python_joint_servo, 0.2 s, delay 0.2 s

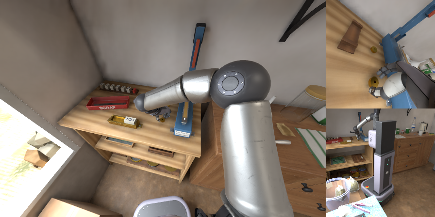R joints 136 5 40 100 -74 -72 130, 499 -52 827, 0 0 -100, 53 -85 0, 33, tips 13 17 105, 19 63 105, 5 63 105, -8 34 55. Torso joints 607. Base. Head -7 46. Camera 131 -11 1282, 69 -8 -72, -12 -99 0
arm.servo_j([2.371, 0.085, 0.695, 1.749, -1.296, -1.259, 2.273])
arm.gripper.move(0.033)
arm.move_thumb(0.013, 0.017, 0.105)
arm.move_index(0.019, 0.063, 0.105)
arm.move_middle(0.005, 0.063, 0.105)
arm.move_ring(-0.008, 0.034, 0.055)
torso.move(0.607)
base.move(0.000, 0.000, 0.000)
head.move(-0.122, 0.800)

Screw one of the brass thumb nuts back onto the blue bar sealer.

arm.servo_j([2.349, 0.073, 0.678, 1.751, -1.310, -1.235, 2.295])
arm.gripper.move(0.034)
arm.move_thumb(0.013, 0.017, 0.104)
arm.move_ring(-0.008, 0.034, 0.056)
head.move(-0.124, 0.799)
